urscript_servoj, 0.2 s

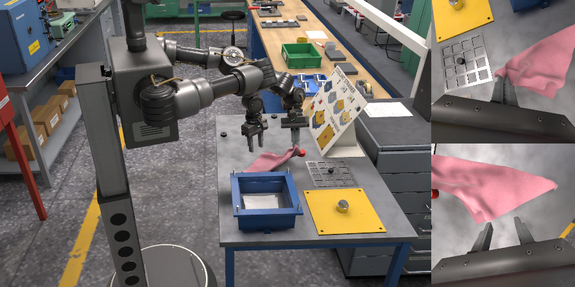R joints 92 -15 -124 76 -62 6 70, 498 32 914, 7 -10 -99, -92 -38 -3, 46. L joints 83 -9 -135 31 -26 52 -152, 655 -31 930, -12 -50 -86, -72 64 -27, 3. Torso joints 839. Base. Camera -44 -1238 1814, 23 81 -54, 96 -29 -3
servoj([1.6027, -0.2583, -2.1656, 1.3336, -1.0876, 0.0963, 1.2260]) # right
rq_move(148) # right
servoj([1.4455, -0.1540, -2.3523, 0.5431, -0.4529, 0.9103, -2.6480]) # left
rq_move(249) # left
set_torso([0.839])
set_base([0.000, 0.000, 0.0000])

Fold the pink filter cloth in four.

servoj([1.6382, -0.2934, -2.2577, 1.3346, -0.9906, 0.1334, 1.1926]) # right
servoj([1.4446, -0.1542, -2.3512, 0.5428, -0.4531, 0.9103, -2.6486]) # left
rq_move(255) # left
set_torso([0.840])
set_base([0.000, 0.000, 0.0004])
